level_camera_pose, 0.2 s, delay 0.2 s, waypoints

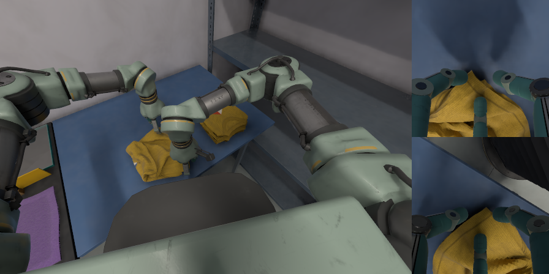R -68 514 244, 0 100 0, -80 0 -60, 36, tips 0 -26 147, 23 13 147, -22 13 147. L -202 515 424, 0 100 -1, 80 0 60, 37, tips 0 26 146, 23 -13 146, -23 -13 146. Base. Head -12 54. Camera 550, 0 82 58, 100 0 0
R483628311500600500420500440036t500500500i500500500m500500500 L449629356500600499580500560037t500500500i500500500m500500500 B500500500 E500500

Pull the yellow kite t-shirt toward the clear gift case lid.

R483630311499600500420500440036 L449630356500600499580500560037 E499500
